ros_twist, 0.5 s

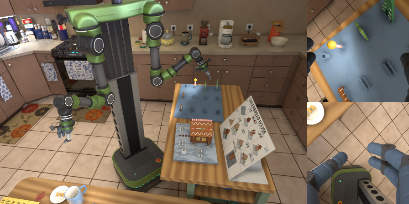R 230 -545 160, -28 -35 -89, -93 -12 34, 29, tips 0 -24 146, 12 22 147, -12 23 147. L 228 580 194, -28 47 -84, 96 7 -28, 125, tips 0 73 145, 12 -70 147, -12 -70 147. Base. Camera 1206 -518 942, -70 43 -57, 56 83 -6

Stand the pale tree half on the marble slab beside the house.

right_twist: {linear: {x: 0.000, y: -0.001, z: 0.000}, angular: {x: 0.00, y: 0.00, z: 0.00}}
right_gripper: {position: 0.029}
right_thumb: {thumb_x: 0.000, thumb_y: 0.000, thumb_z: 0.000}
right_index: {index_x: 0.000, index_y: 0.000, index_z: 0.000}
right_middle: {middle_x: 0.000, middle_y: 0.000, middle_z: 0.000}
left_twist: {linear: {x: -0.012, y: 0.048, z: -0.087}, angular: {x: 0.11, y: -0.15, z: 0.59}}
left_gripper: {position: 0.082}
left_thumb: {thumb_x: 0.000, thumb_y: -0.039, thumb_z: 0.002}
left_index: {index_x: 0.000, index_y: 0.039, index_z: 0.001}
left_middle: {middle_x: 0.000, middle_y: 0.035, middle_z: 0.001}
cmd_vel: {linear: {x: 0.000, y: 0.000}, angular: {z: 0.000}}
